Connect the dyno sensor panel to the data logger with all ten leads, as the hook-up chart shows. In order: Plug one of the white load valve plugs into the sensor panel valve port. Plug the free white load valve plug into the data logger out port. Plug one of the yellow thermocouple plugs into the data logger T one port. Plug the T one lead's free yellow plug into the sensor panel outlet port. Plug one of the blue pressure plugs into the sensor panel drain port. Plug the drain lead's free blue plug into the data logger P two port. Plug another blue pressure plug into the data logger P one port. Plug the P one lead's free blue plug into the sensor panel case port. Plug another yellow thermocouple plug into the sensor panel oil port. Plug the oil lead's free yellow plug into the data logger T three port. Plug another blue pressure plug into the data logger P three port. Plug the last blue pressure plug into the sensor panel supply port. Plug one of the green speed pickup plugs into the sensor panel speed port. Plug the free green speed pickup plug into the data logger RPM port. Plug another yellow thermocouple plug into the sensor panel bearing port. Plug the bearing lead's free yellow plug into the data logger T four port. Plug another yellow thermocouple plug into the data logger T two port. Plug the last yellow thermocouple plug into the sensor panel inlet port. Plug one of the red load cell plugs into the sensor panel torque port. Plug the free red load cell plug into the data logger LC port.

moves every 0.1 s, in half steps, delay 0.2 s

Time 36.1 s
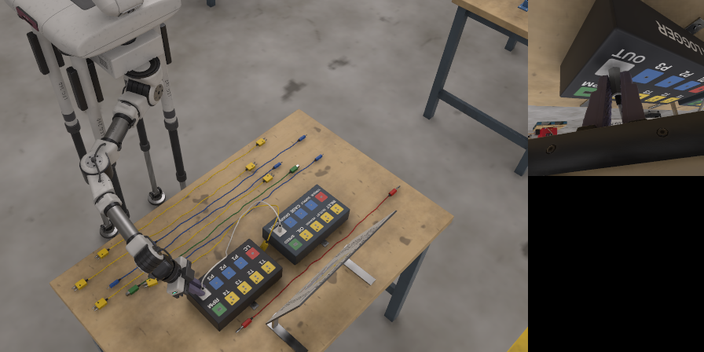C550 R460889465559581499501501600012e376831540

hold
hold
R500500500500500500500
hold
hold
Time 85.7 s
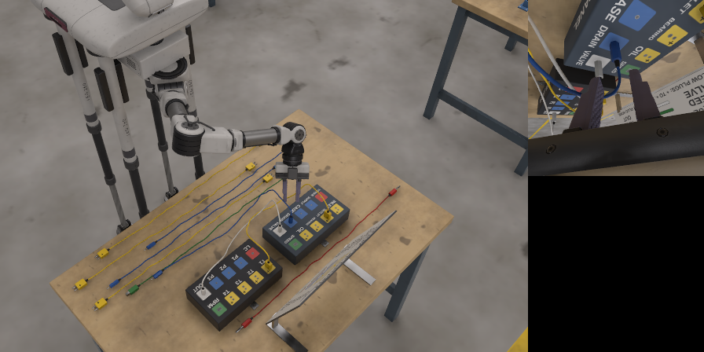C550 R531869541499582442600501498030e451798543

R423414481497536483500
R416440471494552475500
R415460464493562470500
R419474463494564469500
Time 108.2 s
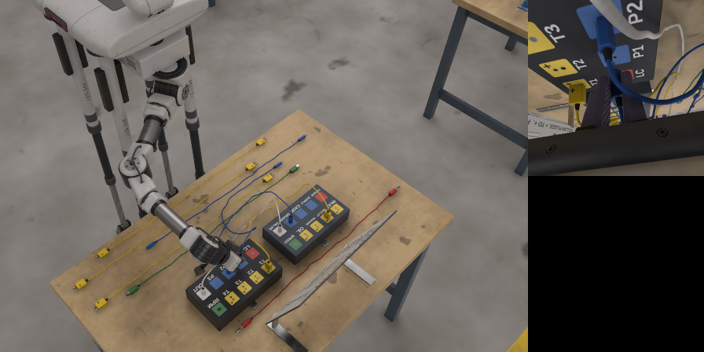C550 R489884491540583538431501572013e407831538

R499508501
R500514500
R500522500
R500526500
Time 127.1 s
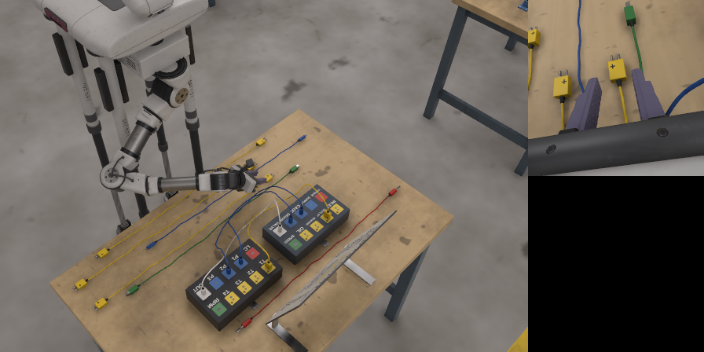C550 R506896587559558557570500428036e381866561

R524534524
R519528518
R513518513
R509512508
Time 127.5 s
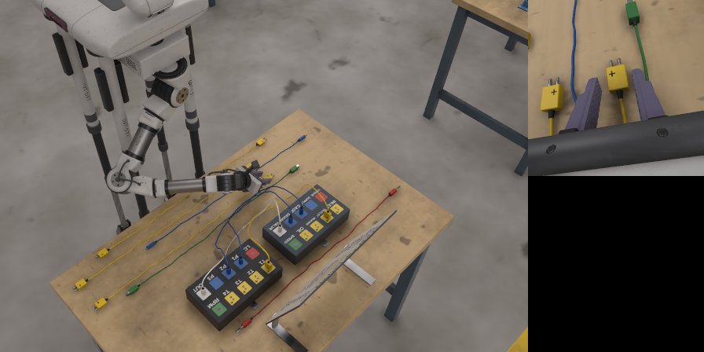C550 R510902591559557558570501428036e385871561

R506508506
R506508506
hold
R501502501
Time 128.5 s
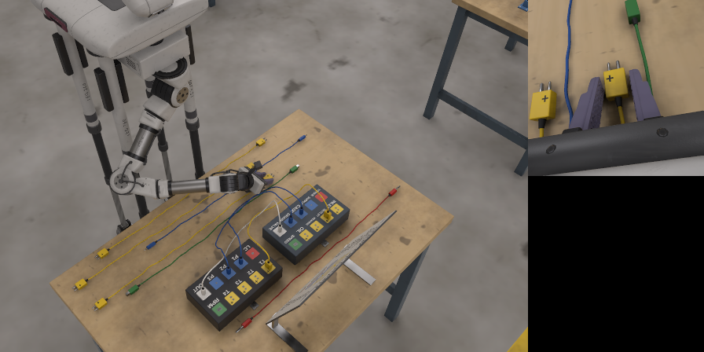C550 R513905593559557557570500428031e388872561

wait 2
R494482494
R491458486501502501500
R491432472504504504500
R495420465509508508500e500466477
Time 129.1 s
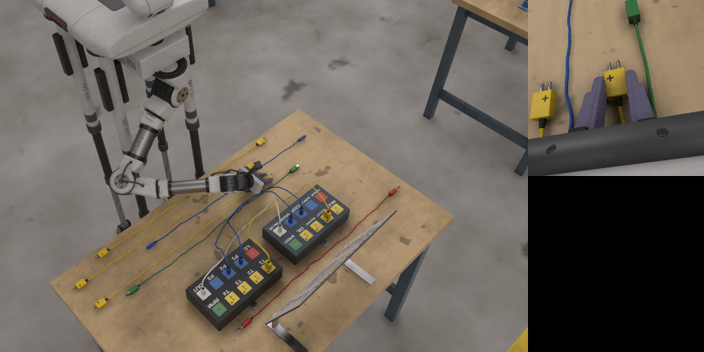C550 R512904593559557557570501428023e387872561

R502414458516518521500e509456467
R509416453526530534500e516442457
R515424450533538541500
R518436450535540542500
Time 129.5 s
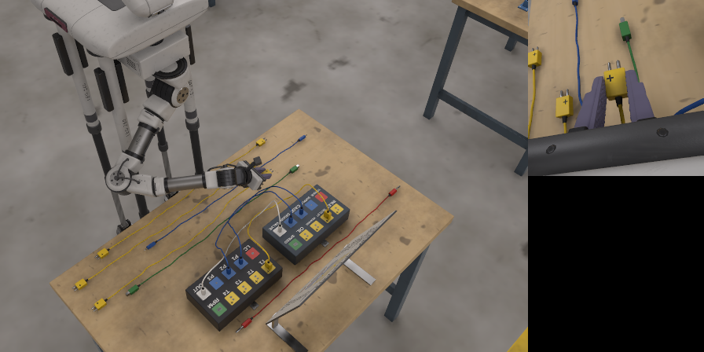C550 R511890586558558557564510424023e387865556

R521444450533542543500
R522450452533544543500
R523456453533546543500
R523460453533546543500
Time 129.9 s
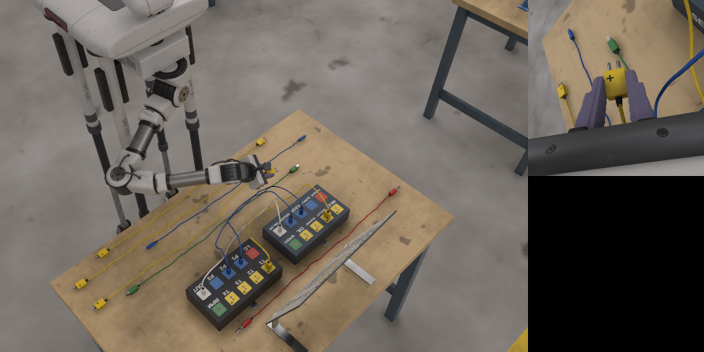C550 R515876576556562555534543416023e392850547

R523464450532546542500
R525466452532546542500
R526470450530548541500
R526474450530548541500
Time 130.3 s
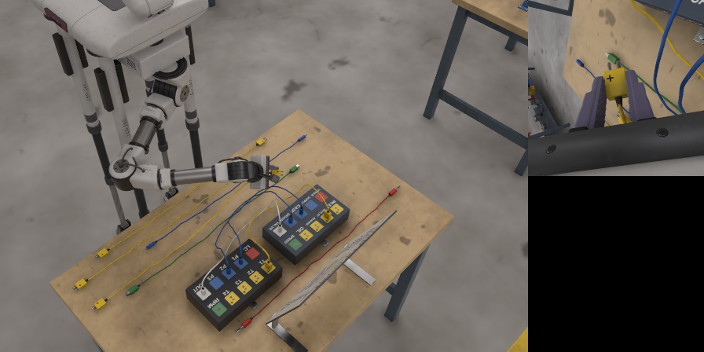C550 R519868566553567552491565425023e398836541

R526476450530550541500
R528478449530550541500
R529480447529552539500
R529484447527552538500
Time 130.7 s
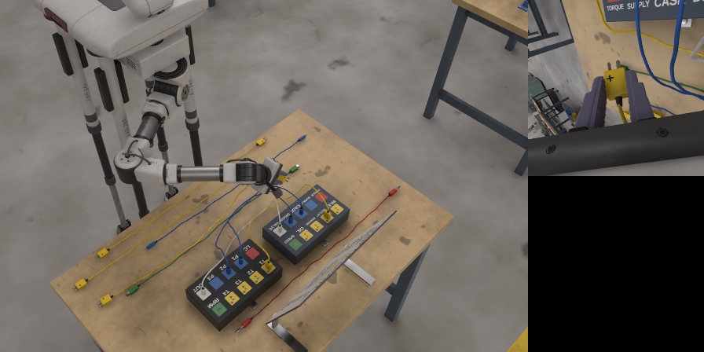C550 R524862556550571549450570450023e405823538

R529486447527552538500
R529486444527552538500
R532490442527554538500
R533492440526554536500
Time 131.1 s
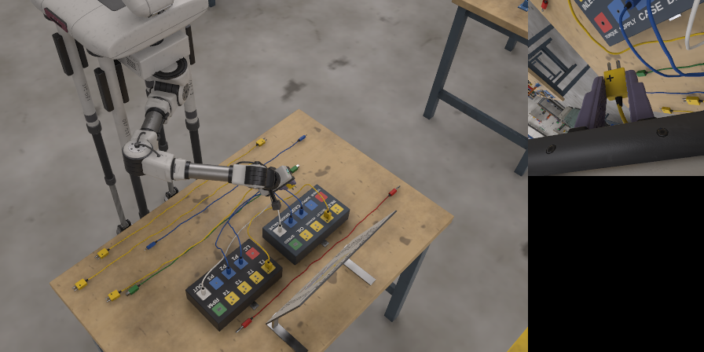C550 R529859547548574546423561482023e414812537

R535498439526554536500
R537502436525554535500
R540510430525554535500
R543518427523554534500
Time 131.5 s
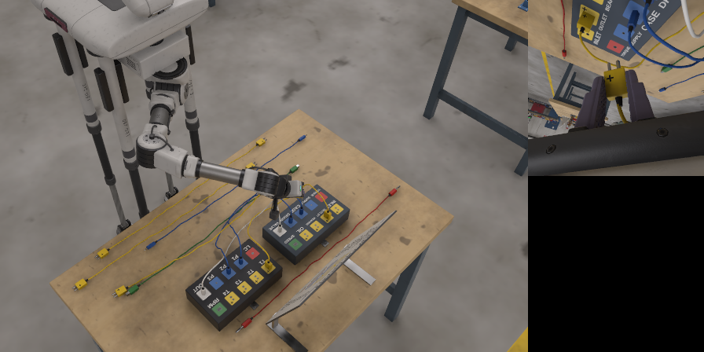C550 R537857534544579543411535528023e425805538

R541534429520550531500
R537550433514544525500
R529568450509528517500
R518580470
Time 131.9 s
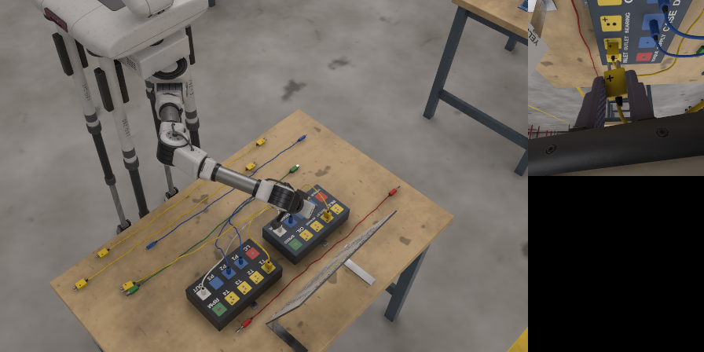C550 R545860520541582540423508563023e441804539

R507578490
R497568500499500499500
R485550516
R474536527
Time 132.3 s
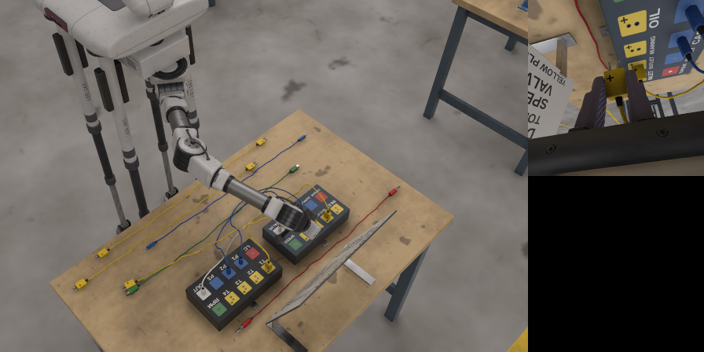C550 R549875513539583539431499572023e451813540

R471516530
R475502523
R486498514
hold
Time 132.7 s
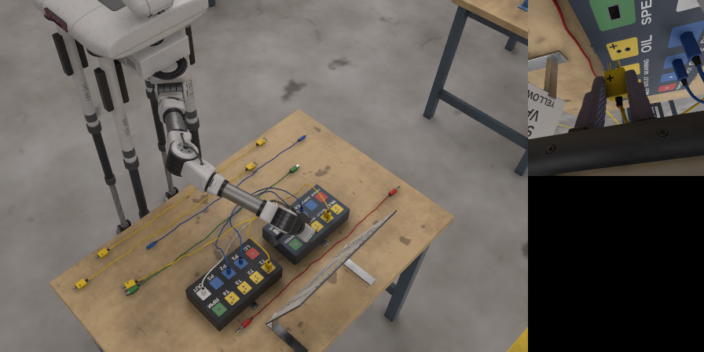C550 R545882516540583538431500572023e444815538

hold
hold
hold
R500504500500498503500
R501510501
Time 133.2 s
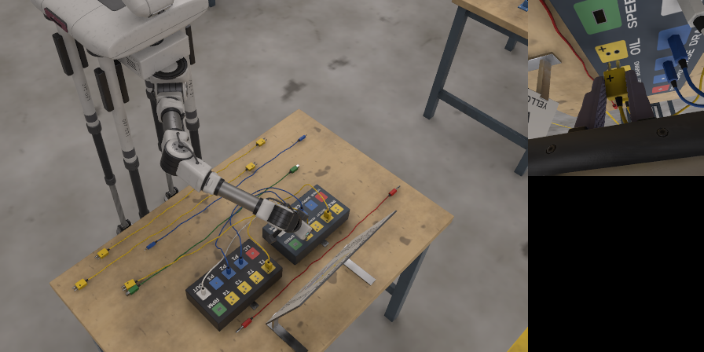C550 R543882519540583538431500572023e441813537

R501516501
R500518500
R500520500
R500522500
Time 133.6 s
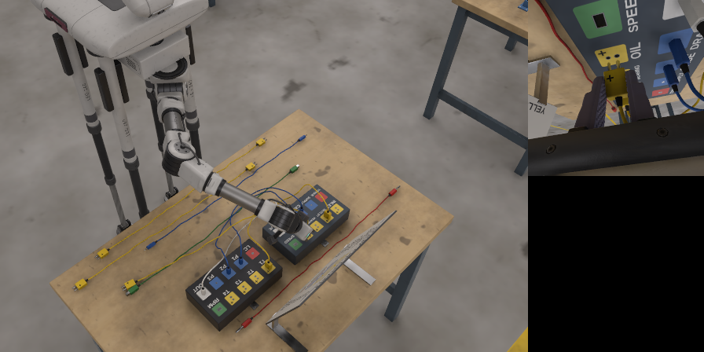C550 R543884519538584539430499572023e443814538

R500524500
R499528499
R499534499499500501500
R499534499
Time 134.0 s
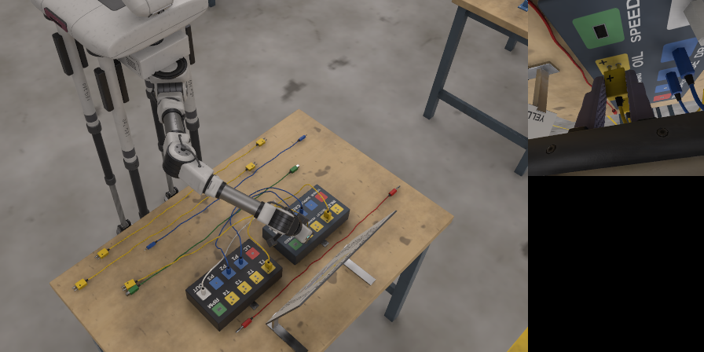C550 R543888519539583539430499572023e443817537

R499534499
R499524499
R499516499
R499506499
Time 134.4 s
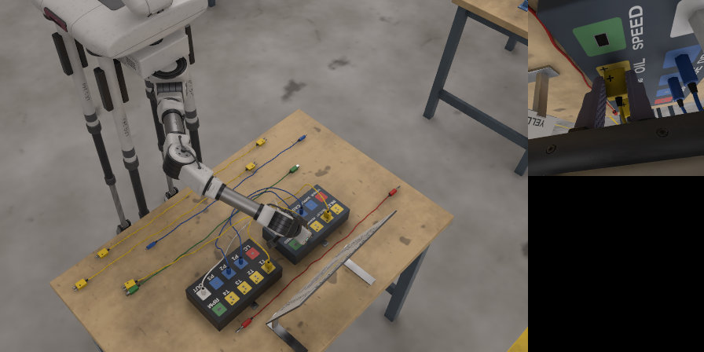C550 R543889519540583539430500572023e443818537

R499500499
R499496499
hold
hold
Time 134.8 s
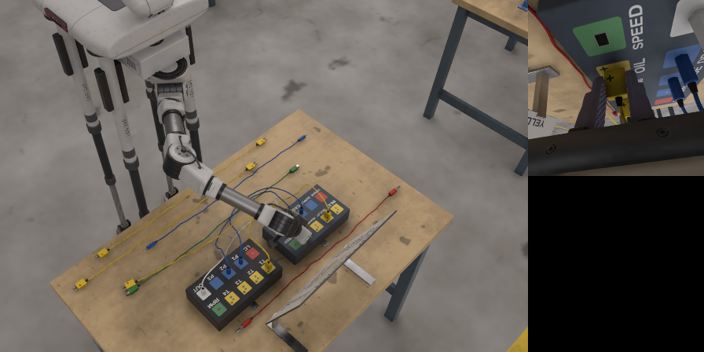C550 R543889519539583539430499572023e443818537

R499496499499500501516
hold
hold
hold
hold
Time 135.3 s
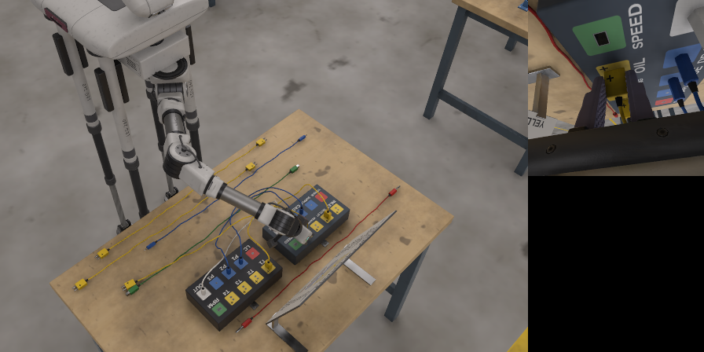C550 R543889519539584538431499572023e443817537

hold
hold
hold
R497492500
R493480496
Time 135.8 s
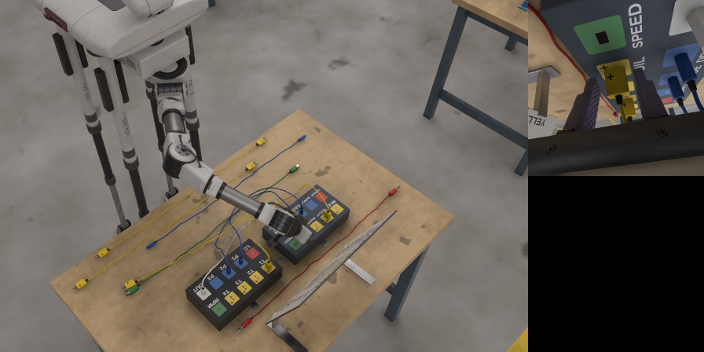C550 R543889519538584538430499572039e443817537

R487460487
R481444482
R470426479
R454414478
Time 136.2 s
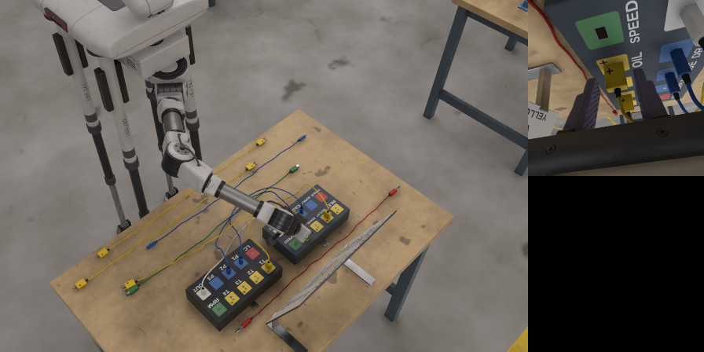C550 R542885518538584538430499572039e442815537

R433412477496498501493
R413418477490498504500
R395432479482498510500
R384448479475496514500e411434522
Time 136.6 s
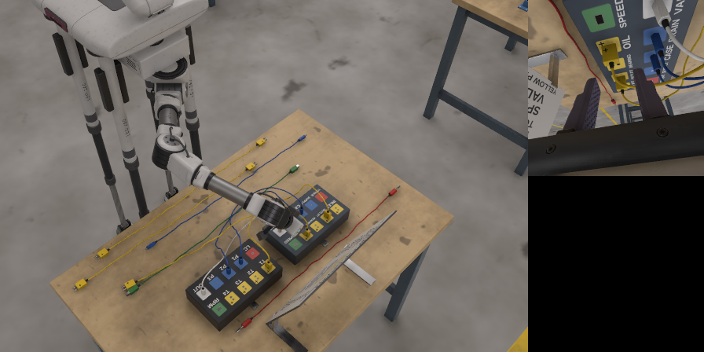C550 R535871514538584538431499572039e434805538

R378462482469494517500e404460521
R375472479466494520500e398488518
R372480476464494523500e401494521
R371490478461494526500e406500525
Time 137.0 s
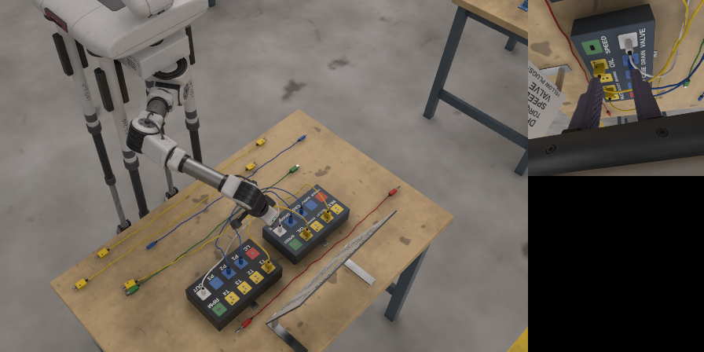C550 R511857509530592523429506570032e416793542

R372496479459494527500e410512527
R374502478459494527500e414508531
R374508475459494530500e421502535
R372512476458494532500e426498539
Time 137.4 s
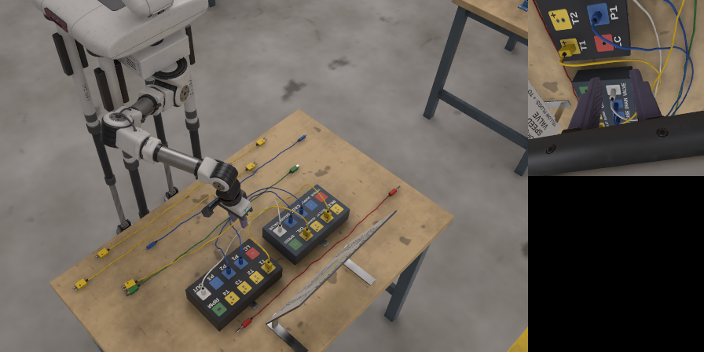C550 R485854505514599498424512564032e396793547

R375516479458494532500e428510539
R377522478461494532500e430514541
R377528478462494533500e440504542
R379534478462496533500e444500543
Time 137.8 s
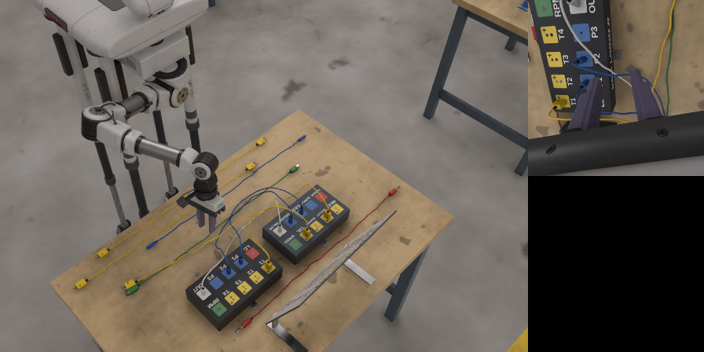C550 R460856500494595470419513557032e380794554

R381540479464496532500e445522539
R384548479466496532500e445536536
R388556478471498530500e457530530
R395564476472498529500e469524523
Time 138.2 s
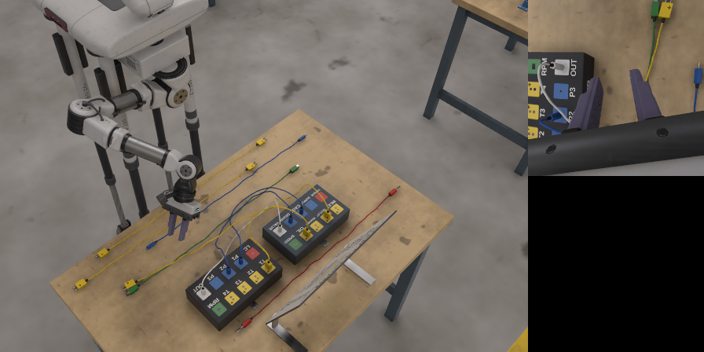C550 R436863496476581446415509551032e368796563

R403574476475500526500e479524513
R416582477480500520500e489526503
R432582475487500513500e490534499
R450576477e493542496
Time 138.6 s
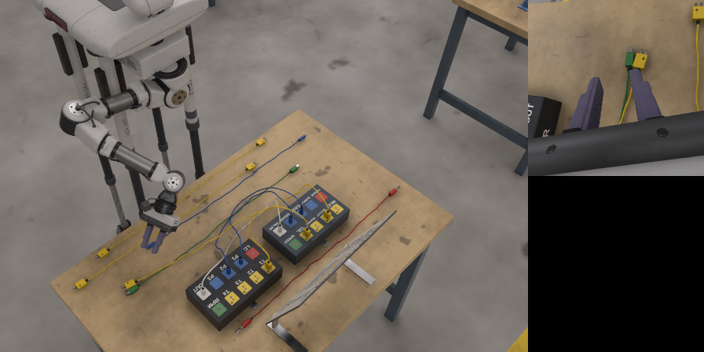C550 R414875491463563432413502549032e361802568

R467562479496500501500e497540494
R483544483
R491526489500500500500
hold
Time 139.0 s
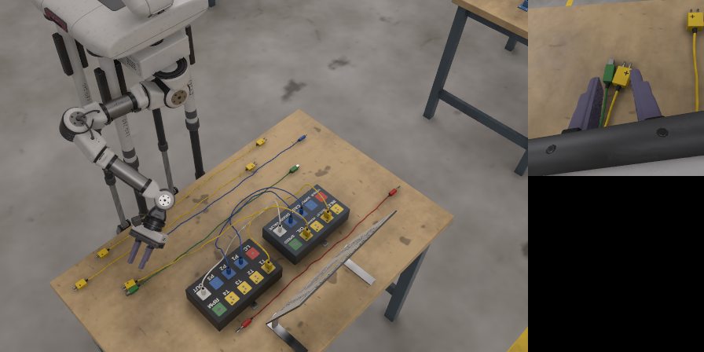C550 R403890487460557428413500549032e360810567

hold
R501500501
hold
R500502500500500500483
R504504499500508500500
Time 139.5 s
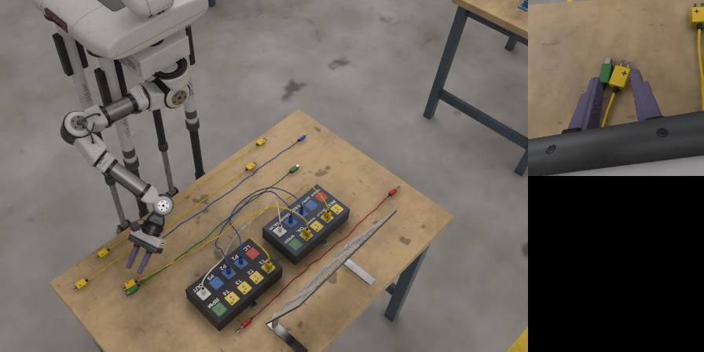C550 R402894485460557428413500549032e360812566

R506506497501518499500
R508508497501528499500
R506510497501534499500
R504514499501536499500
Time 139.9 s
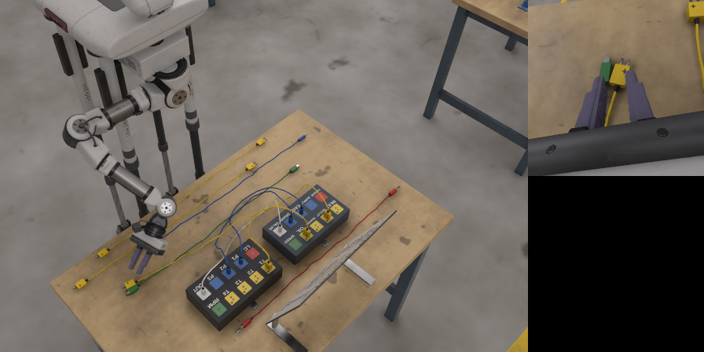C550 R403894485456557431415500553022e361814564

R501514499501536499500
R501516499500536500500
R500520497499534501500
R497526494499524501500
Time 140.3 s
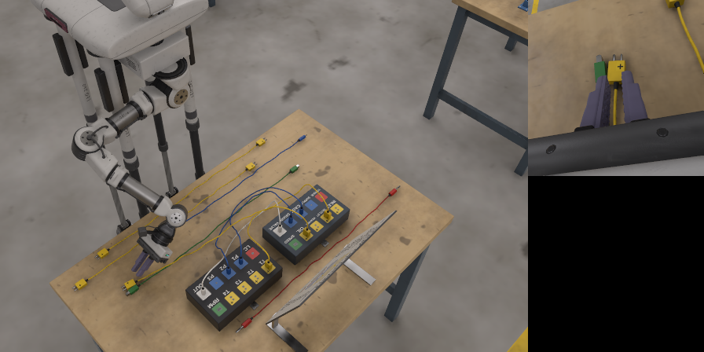C550 R404897485442558443430500572015e368820557

R496528493499512501500
R494526494500504500500
R496520496
R494514497
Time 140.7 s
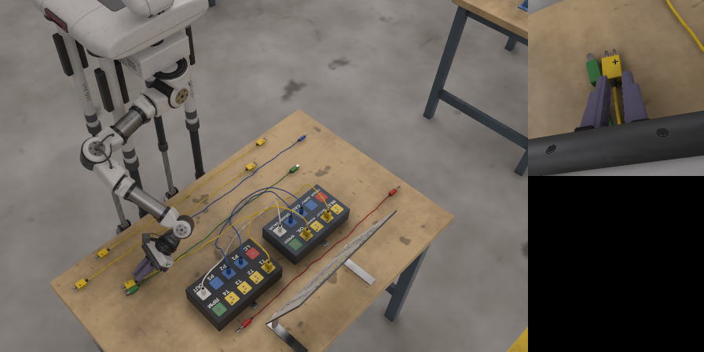C550 R403901484432557454444500583015e374827553

R497510497
R499506499
hold
hold
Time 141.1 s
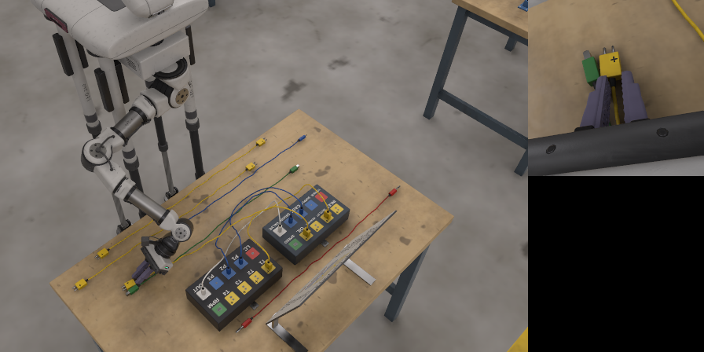C550 R402905483432557454444500583015e374829553

R500500500500500500485
hold
hold
hold
hold
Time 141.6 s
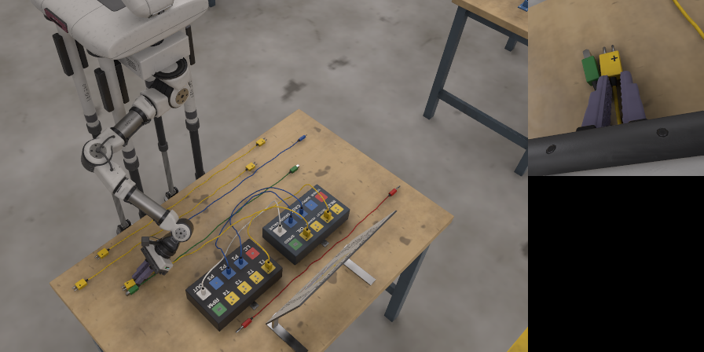C550 R402905483432557454444500583012e374829553

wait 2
R499500504
R496500507
R492500511
R490500513
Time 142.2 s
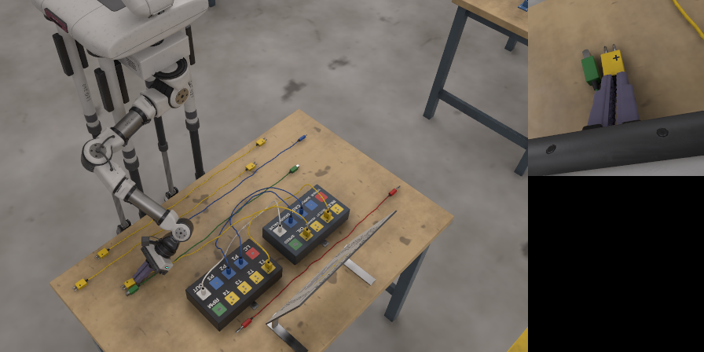C550 R402905484432557454444500583004e374829553

R490500513
R492498511
R494498509
R497500506500500500530
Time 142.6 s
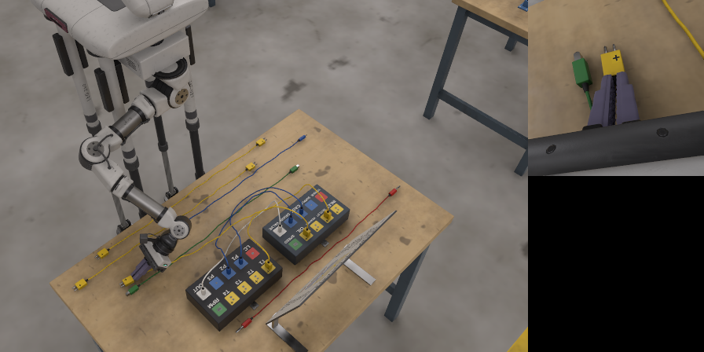C550 R401905486432558454444500583004e372828554

R497500503
hold
hold
hold
